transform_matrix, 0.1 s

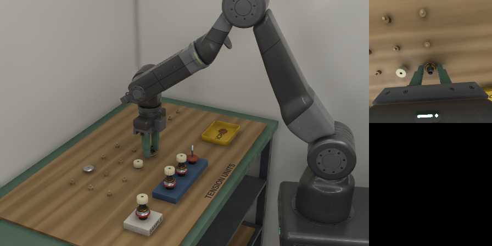R 556 -122 31, 0 0 -100, -35 -94 0, 37. Camera 285 1140 780, 12 -88 -46, -99 -14 0
matrix: 0.938 -0.347 -0.002 0.556 -0.347 -0.938 0.001 -0.122 -0.002 0.000 -1.000 0.031; gripper: 0.037

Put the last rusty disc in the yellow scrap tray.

matrix: 0.938 -0.347 0.000 0.554 -0.347 -0.938 0.000 -0.121 0.000 0.000 -1.000 0.059
